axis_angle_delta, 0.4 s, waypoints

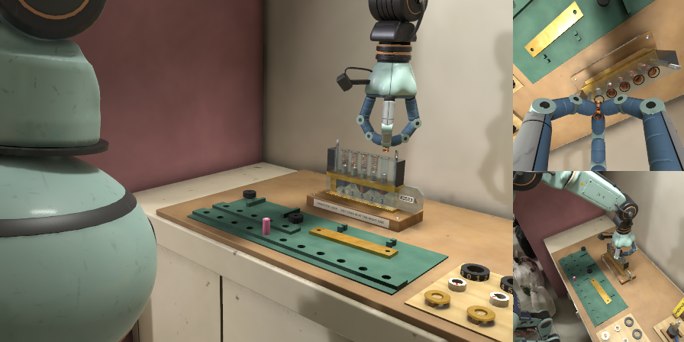R 556 -69 138, -1 0 -100, 87 50 -1, 7, tips 0 -12 132, 10 5 132, -10 5 132. Base. Camera -265 -565 341, 68 68 -26, 71 -70 1

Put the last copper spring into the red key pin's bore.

position: 0.2 -0.1 -0.2; rotation: -0.29 -0.96 0.00 0.4; gripper: 0.0; thumb: 0.0 0.5 -0.3; index: -0.7 -0.4 -0.5; middle: 0.7 -0.4 -0.5
base: 0.0 0.0 0.0
